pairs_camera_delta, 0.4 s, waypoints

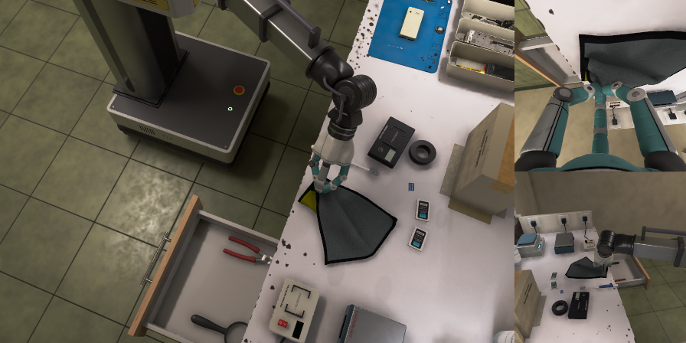R 153 36 984, -19 80 57, 54 57 -62, 0, tips 0 -7 145, 6 7 145, -2 2 145. Camera 1242, 0 -38 -93

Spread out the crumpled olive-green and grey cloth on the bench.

position x=+15 y=-14 z=+26 rotation rx=+8.7 ry=+2.5 rz=-1.6 grip=+31 thumb thumb_x=+0 thumb_y=+23 thumb_z=-16 index index_x=-28 index_y=-19 index_z=-26 middle middle_x=+28 middle_y=-17 middle_z=-28
